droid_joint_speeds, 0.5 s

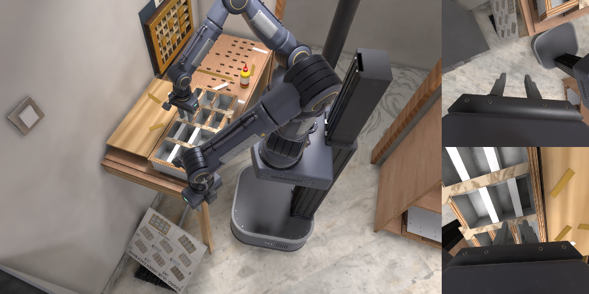R joints -31 52 -1 92 -23 49 -23, 451 26 947, 0 0 -100, 94 -35 0, 31. L joints 77 -3 39 116 -17 55 -65, 279 425 1051, 0 -1 -100, -58 -81 1, 40. Torso joints 583. Base. Camera 151 770 1879, 12 -55 -83, -98 -19 -2

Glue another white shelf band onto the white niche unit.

[0.42, -0.13, -0.13, -0.07, 0.06, 0.02, -0.13, 0.72, 0.00, 0.00, 0.00, 0.00, 0.00, 0.00, 0.00, 0.64, 0.000, 0.000, 0.000, 0.000]
